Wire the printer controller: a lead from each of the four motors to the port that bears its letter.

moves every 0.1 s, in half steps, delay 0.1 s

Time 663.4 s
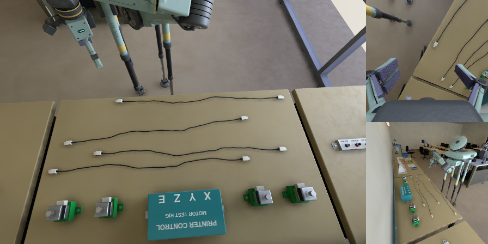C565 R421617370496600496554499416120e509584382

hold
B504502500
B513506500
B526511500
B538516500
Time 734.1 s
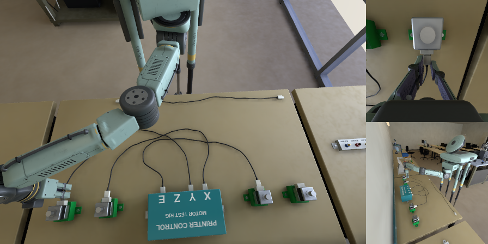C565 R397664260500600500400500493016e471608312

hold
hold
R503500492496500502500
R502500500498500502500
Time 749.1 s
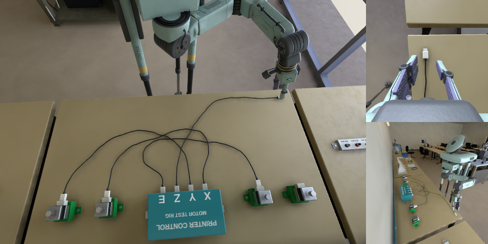C565 R610663365530595491502490400044e561619455

R512526499510500533500
R512528499510500533500
R510528499508500527500
R508528501505500518500
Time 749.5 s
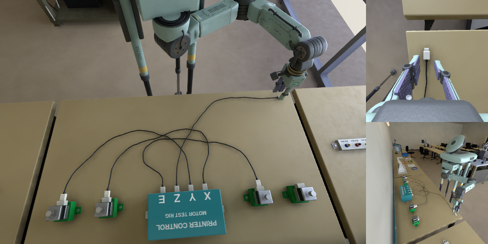C565 R613668365509600497504497400034e567620447

R504530500e507506488
R500524500502500502500
hold
R500504500
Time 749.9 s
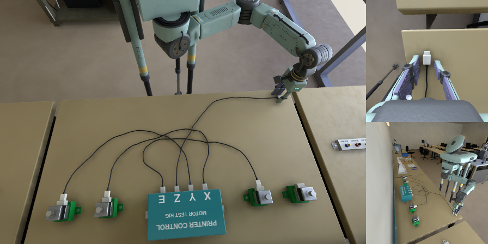C565 R614674365500600500504500400034e569622443

hold
R500504500500500500490
R500504500500500500490
R500504500500498500490
R500504500500498500472
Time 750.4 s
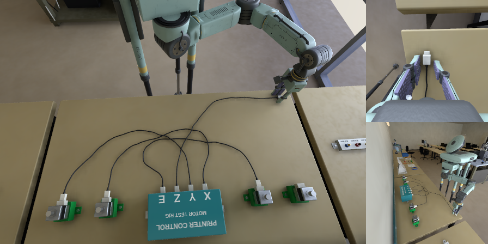C565 R614674365500600500504500400028e569622443

hold
hold
hold
hold
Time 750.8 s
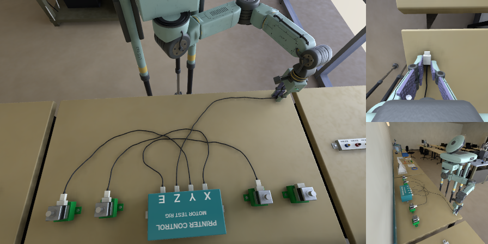C565 R614674365500600500505500400016e569622443

hold
hold
hold
hold
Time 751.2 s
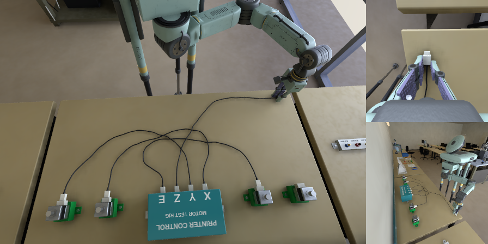C565 R614674365500600500505500400016e569622443

R500482500497508492500
R500462496495516486500
R501450484495524482500
R498454466497528480500
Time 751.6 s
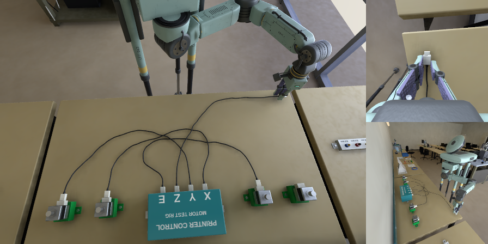C565 R614669364507600498497498400016e568620445

R495460450497532478500
R494466437497532480500e512480477
R494472433497532482500e512480477
R494474433497534482500
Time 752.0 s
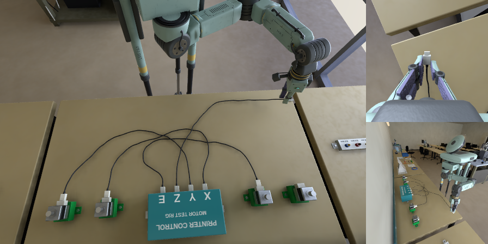C565 R613660353521598493473499404016e569616442

R494478435499534484500
R493480431499534486500
R493486431501536490500
R493492431505536492500e517490453
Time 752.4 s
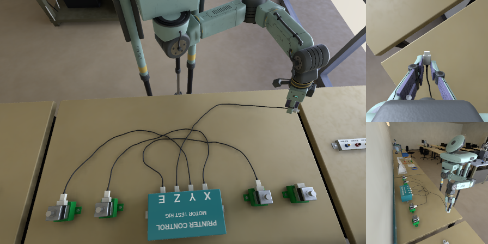C565 R611656338529595486449503414016e572614435

R493496431507536492500e515486453
R492500433507536492500
R492500435506536494500
R492500435506536496500
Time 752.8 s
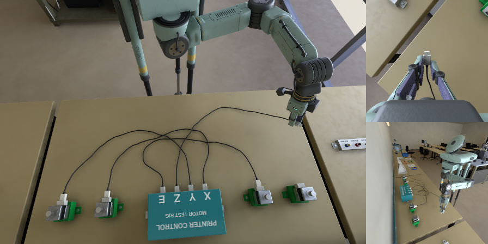C565 R610655323529594482428510431016e576612424

R492502433508536499500
R492506433510536501500e510494435
R492510435512534503500e507490432
R492510437512532505500
